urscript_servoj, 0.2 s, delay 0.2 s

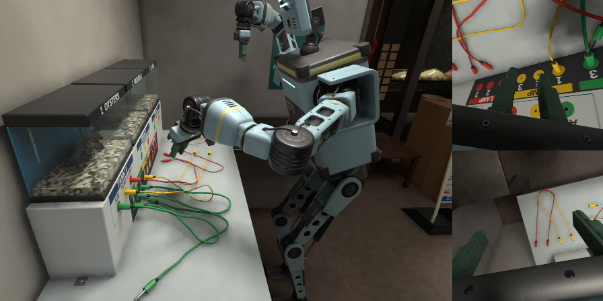R joints 22 126 34 119 -41 97 -136, 295 -316 401, 0 0 -100, 0 100 0, 110. L joints 93 50 -69 101 77 -70 8, 575 213 141, 37 -32 -87, 66 75 0, 26. Torso joints 457. Base. Camera 479 1061 545, -8 -90 -42, -100 7 3
servoj([0.3919, 2.2048, 0.5947, 2.0832, -0.7080, 1.7013, -2.3797]) # right
rq_move(0) # right
servoj([1.6248, 0.8705, -1.2044, 1.7695, 1.3356, -1.2285, 0.1382]) # left
rq_move(194) # left
set_torso([0.457])
set_base([0.000, 0.000, 0.0000])

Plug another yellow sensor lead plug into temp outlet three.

servoj([1.6190, 0.7829, -1.2487, 1.8020, 1.4076, -1.2036, -0.0508]) # left
set_base([0.000, 0.000, -0.0001])
